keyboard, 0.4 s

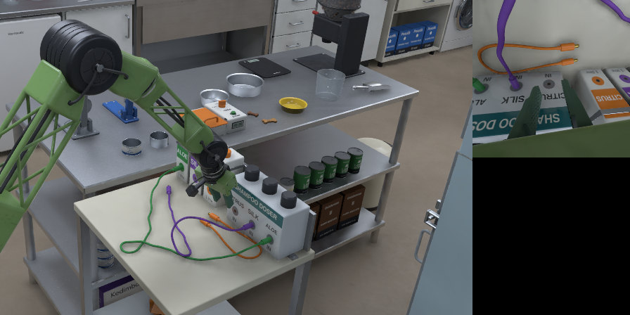R 48 957 1432, 26 91 32, -79 1 62, 37. Base. Camera 1053, 4 49 87, 100 -9 0

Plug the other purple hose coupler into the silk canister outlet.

> a72 f4 w63 q23
